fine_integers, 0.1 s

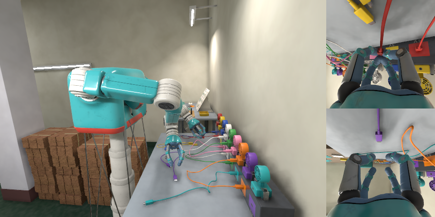R 353 -144 77, 19 -67 -71, 82 -28 49, 34, tips 0 -24 123, 24 0 123, 0 24 123, -24 0 123. L 476 236 68, 63 -31 -71, -14 86 -50, 2, tips 0 12 120, 14 0 121, 0 -3 116, -5 0 116. Base. Camera 466 -827 465, -22 96 -19, 97 22 -5
35278,-14423,7699,20435,12170,-2482,3435,0,-2399,12331,2375,0,12339,0,2377,12285,-2445,0,12324,47599,23560,6787,-3982,24094,-5846,196,0,1206,11999,1399,0,12116,0,-330,11597,-520,0,11642,0,0,0

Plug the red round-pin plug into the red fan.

35243,-14414,7718,20434,12164,-2477,3412,0,-2396,12335,2457,0,12366,0,2448,12291,-2469,0,12272,47294,27943,9065,-5388,23584,-5308,0,0,-1687,9551,-2799,0,7409,0,2753,8096,2780,0,8040,-12,1,-1
